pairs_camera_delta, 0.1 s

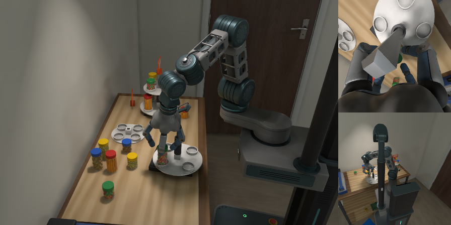R -24 118 1116, -12 79 60, -10 59 -80, 54, tips 0 -36 157, 37 0 157, 0 37 158, -36 0 158. Base. Camera 806, 2 -86 -51

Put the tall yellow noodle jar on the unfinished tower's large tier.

position x=-6 y=-23 z=-14 rotation rx=-0.6 ry=-0.2 rz=-0.6 grip=+1 thumb thumb_x=+0 thumb_y=-1 thumb_z=+0 index index_x=+0 index_y=+0 index_z=+0 middle middle_x=+0 middle_y=+0 middle_z=+0 ring ring_x=-2 ring_y=+0 ring_z=+0 | base forward=+0 left=+0 turn_left=+0.0
